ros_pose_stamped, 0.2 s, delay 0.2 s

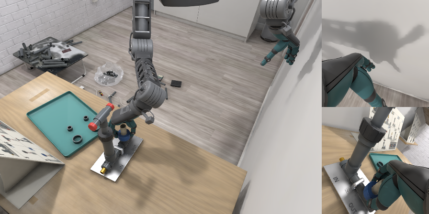R 540 -457 77, 0 -1 -100, -32 -95 1, 41, tips 15 16 124, 25 72 126, 7 72 125, -10 43 55. L 557 128 317, -3 -6 -100, -8 -100 6, 96, tips 15 12 123, 21 -106 124, 4 -106 125, -13 -107 122. Base. Camera 1078 -514 766, -66 25 -71, 31 95 5
right_pose: {position: {x: 0.5397, y: -0.4572, z: 0.0766}, orientation: {x: 0.987, y: -0.160, z: -0.001, w: 0.003}}
right_gripper: {position: 0.0406}
right_thumb: {thumb_x: 0.0146, thumb_y: 0.0163, thumb_z: 0.1243}
right_index: {index_x: 0.0246, index_y: 0.0716, index_z: 0.1256}
right_middle: {middle_x: 0.0067, middle_y: 0.0721, middle_z: 0.1252}
right_ring: {ring_x: -0.0101, ring_y: 0.0431, ring_z: 0.0554}
left_pose: {position: {x: 0.5570, y: 0.1284, z: 0.3169}, orientation: {x: 0.999, y: -0.039, z: -0.011, w: 0.030}}
left_gripper: {position: 0.0960}
left_thumb: {thumb_x: 0.0150, thumb_y: 0.0120, thumb_z: 0.1231}
left_index: {index_x: 0.0211, index_y: -0.1057, index_z: 0.1242}
left_middle: {middle_x: 0.0040, middle_y: -0.1062, middle_z: 0.1253}
left_ring: {ring_x: -0.0126, ring_y: -0.1069, ring_z: 0.1215}
base: {forward: 0.0000, left: 0.0000, turn_left: 0.000}

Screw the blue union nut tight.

right_pose: {position: {x: 0.5398, y: -0.4580, z: 0.0765}, orientation: {x: 1.000, y: 0.001, z: -0.002, w: -0.001}}
right_gripper: {position: 0.0629}
right_thumb: {thumb_x: 0.0150, thumb_y: 0.0051, thumb_z: 0.1243}
right_index: {index_x: 0.0236, index_y: 0.0846, index_z: 0.1256}
right_middle: {middle_x: 0.0067, middle_y: 0.0836, middle_z: 0.1253}
right_ring: {ring_x: -0.0101, ring_y: 0.0421, ring_z: 0.0604}
left_pose: {position: {x: 0.5564, y: 0.1283, z: 0.3166}, orientation: {x: 0.999, y: -0.039, z: -0.012, w: 0.030}}
base: {forward: 0.0000, left: 0.0001, turn_left: 0.000}
